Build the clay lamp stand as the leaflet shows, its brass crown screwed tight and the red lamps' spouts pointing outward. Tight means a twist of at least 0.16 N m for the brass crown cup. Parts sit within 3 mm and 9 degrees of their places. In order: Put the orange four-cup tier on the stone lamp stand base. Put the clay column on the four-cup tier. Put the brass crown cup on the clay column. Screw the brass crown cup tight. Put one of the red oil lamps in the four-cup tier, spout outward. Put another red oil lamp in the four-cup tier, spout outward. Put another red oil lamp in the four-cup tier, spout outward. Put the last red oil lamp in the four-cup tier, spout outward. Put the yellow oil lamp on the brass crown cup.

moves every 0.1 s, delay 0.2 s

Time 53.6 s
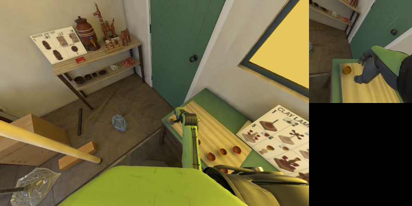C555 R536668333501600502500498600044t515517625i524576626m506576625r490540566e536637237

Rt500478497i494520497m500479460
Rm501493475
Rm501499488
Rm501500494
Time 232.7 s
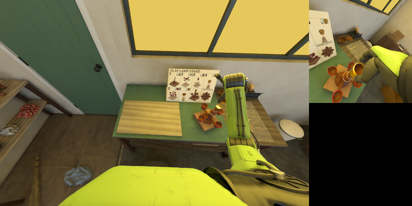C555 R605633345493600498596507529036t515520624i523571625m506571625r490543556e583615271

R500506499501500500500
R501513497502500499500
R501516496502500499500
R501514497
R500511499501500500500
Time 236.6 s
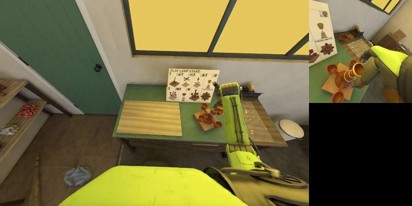C555 R606645344494600500595506530077t515501625i524593626m506593626r490540564e583618265

R500493500500501500500r500500501
R500485500
R500474498500502499500
R500466493500502497500
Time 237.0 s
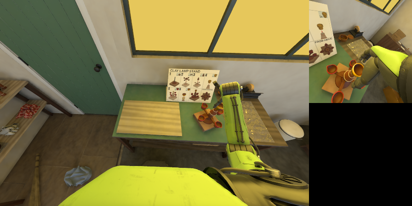C555 R606643344494600500596506529078t515500624i524593626m506593626r490540566e583618265

R502467479501501494500
R503474466501499490500
R502484466501498491500
R499491474501498493500
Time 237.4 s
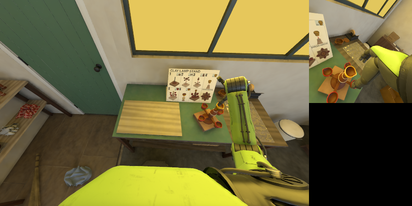C555 R607630338501600502596499527078t515500625i524593626m506593626r490540566e587615265

R498496483500498495500
R498498490499498497500
R498499494499499498500
R499499495500499499500
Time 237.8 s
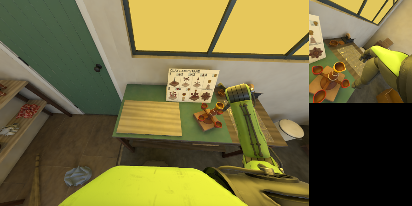C555 R607626328510599503595489530078t515500625i524593626m506593626r490540566e593614255

hold
R500500498
R499500499500500500500
hold
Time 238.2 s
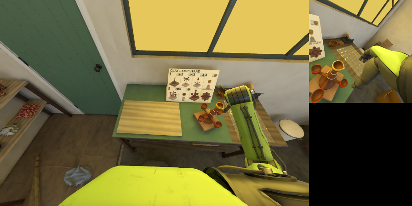C555 R607626326512599503594488531078t515500625i524593626m506593626r490540566e594613252

hold
hold
hold
R500500500
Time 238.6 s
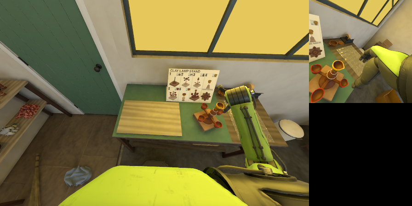C555 R607626326512599503594488531078t515500625i524593626m506593626r490540566e594613252

hold
hold
hold
hold
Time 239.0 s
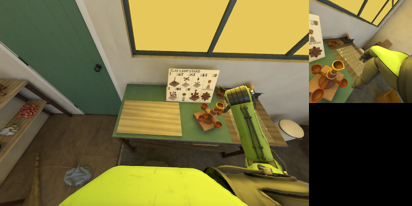C555 R607626326512599503594488531078t515500625i524593626m506593626r490540566e594613252

hold
hold
hold
hold
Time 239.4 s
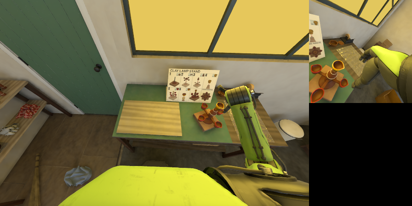C555 R607626326512599503594488531078t515500625i524593626m506593626r490540566e594613252

done
